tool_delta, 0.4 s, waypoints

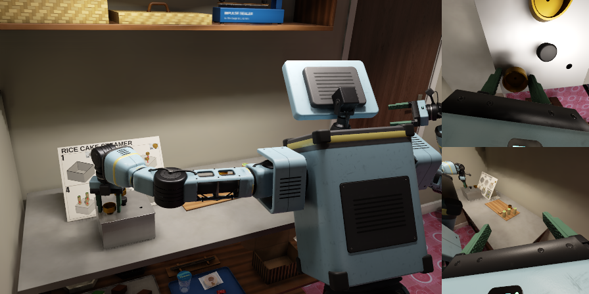R 709 407 1383, -90 25 35, 26 -34 90, 110. L -375 708 1103, 0 100 -1, 100 0 5, 55. Base. Camera 1642, 1 38 92, 100 -4 0

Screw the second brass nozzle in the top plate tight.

R501500500500500500500 L500500499500500399500 B500500500
